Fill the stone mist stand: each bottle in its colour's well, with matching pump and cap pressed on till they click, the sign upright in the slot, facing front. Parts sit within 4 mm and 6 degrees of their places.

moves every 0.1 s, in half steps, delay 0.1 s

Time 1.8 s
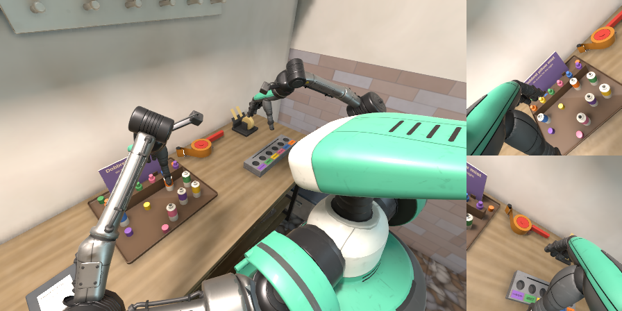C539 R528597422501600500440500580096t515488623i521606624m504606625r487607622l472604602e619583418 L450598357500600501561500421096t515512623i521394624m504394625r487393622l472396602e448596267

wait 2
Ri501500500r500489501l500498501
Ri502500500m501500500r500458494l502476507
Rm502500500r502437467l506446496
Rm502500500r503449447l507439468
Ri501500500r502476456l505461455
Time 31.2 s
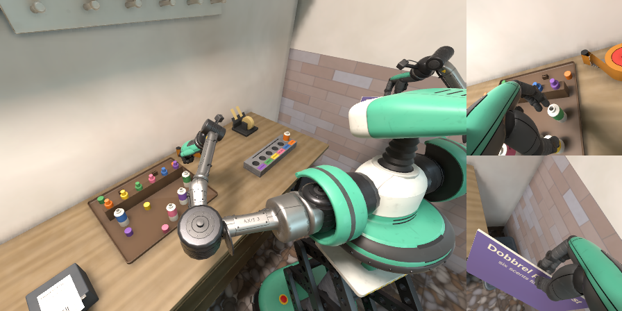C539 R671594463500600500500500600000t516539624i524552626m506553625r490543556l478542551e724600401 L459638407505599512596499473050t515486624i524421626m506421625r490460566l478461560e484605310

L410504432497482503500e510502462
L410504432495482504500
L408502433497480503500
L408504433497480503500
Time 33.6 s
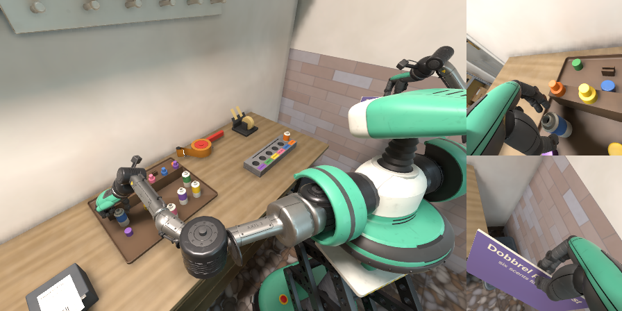C539 R671594463500600500500500600000t516539624i524552626m506553625r490543556l478542551e724600401 L399660364498600505600502509040t515480624i524427626m506425625r490460566l479461560e486605304

Lt500496500i500506500m500504500
Lt500496500i500506500m500504500
Li500506499m500504500
Lt500501500i500502499m500504500
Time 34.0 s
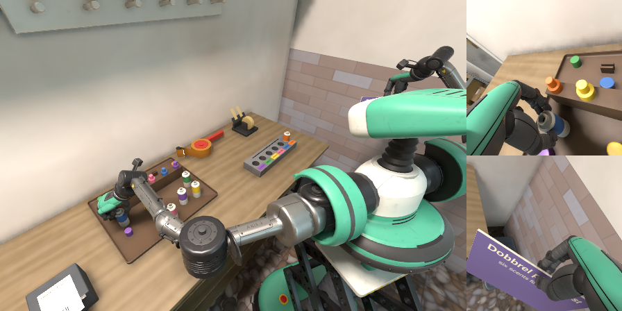C539 R671594463500600500500500600000t516539624i524552626m506553625r490543556l478542551e724600401 L399661364498600505600502509030t515477624i524434626m506430625r490460566l479461560e486606304

Li500501500m500504501
Lm500504500
Lm500505500
Lm500505500
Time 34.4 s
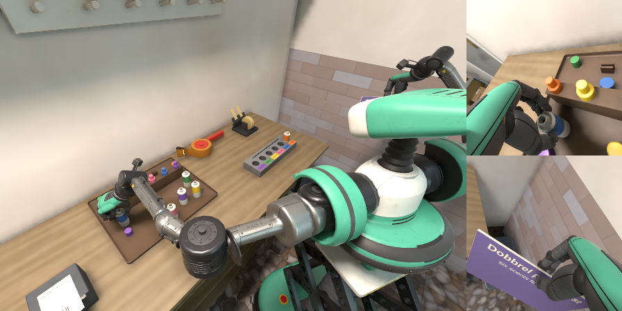C539 R671594463500600500500500600000t516539624i524552626m506553625r490543556l478542551e724600401 L399661364498600505600502509030t515479624i524434626m506434625r490460566l479461560e486606304

Lt500499500i500502500m501500500
Lt500493499i499504499m500501499l500500499
Lt501488498i499506498m500503498r500500497l500500497
Lt501490498i499505498
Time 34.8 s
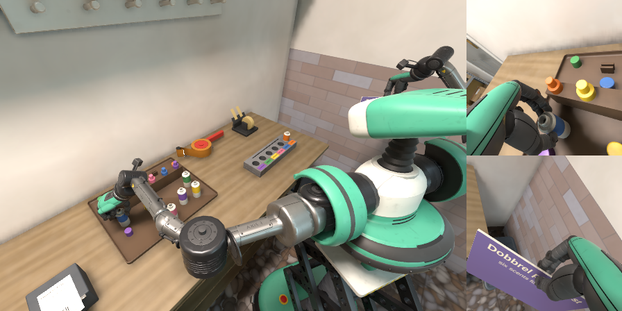C539 R671594463500600500500500600000t516539624i524552626m506553625r490543556l478542551e724600401 L399661364498600505600502509028t515478624i524435626m506435625r490460565l479461559e486606304

Lt501489498m500504498r500500497l501500497
Lt501490498i499505499r500500497l501499497
L500496500
L501472502r500500497l500500498
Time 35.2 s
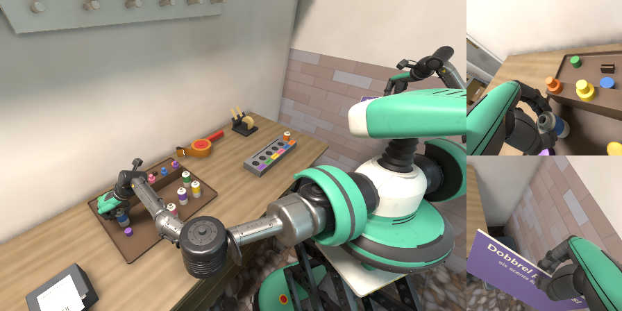C539 R671594463500600500500500600000t516539624i524552626m506553625r490543556l478542551e724600401 L399661364498600505600502509027t515477624i524435625m506435625r490460561l479460555e486606304

L506442504r500499497l500500498
L519418512500502500500e500502494
L536408523500504500500
L555416540500508500500t501489498i499507498m500505498r500499498l500499498
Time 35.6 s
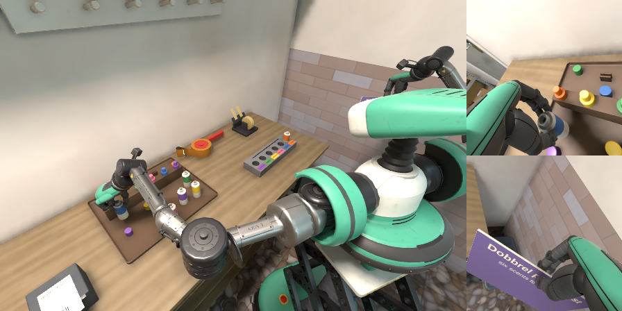C539 R671594463500600500500500600000t516539624i524552626m506553625r490543556l478542551e724600401 L403645367497600505600502507027t515477624i524435626m506435625r490459558l479460553e487605303

L569432552500514500500t501487497m499506498
L580444558500518500500t501486497i499508498
L585456561499520498500r499499499l500499499
L590466563499520498500m500506498
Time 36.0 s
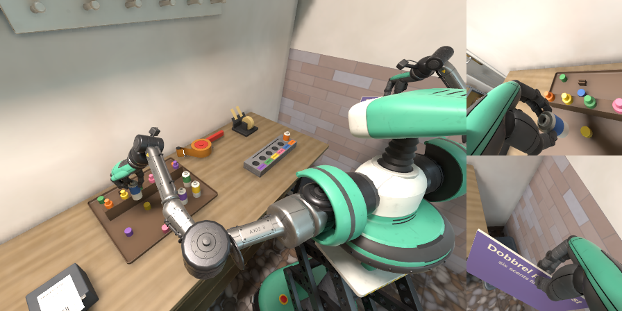C539 R671594463501600500500500600000t516539624i524552626m506553625r490543556l478542551e724600401 L421632380498600505600503494026t515477624i524435625m506435625r490458556l478459551e487605302

L592472567499520498500r500499499
L594476568499520498500
L594480568499520498500
L594484566499520498500
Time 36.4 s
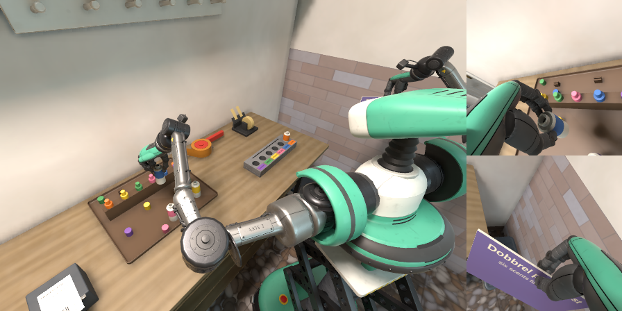C539 R671594463501600500500500600000t516539624i524552626m506553625r490543556l478542551e724600401 L438627392498600505598503481026t515477624i524435625m506435625r490458556l478459551e486604306

L594488566501520497500
L594490566501520497500
L592490567499518498500
L592492567499518498500
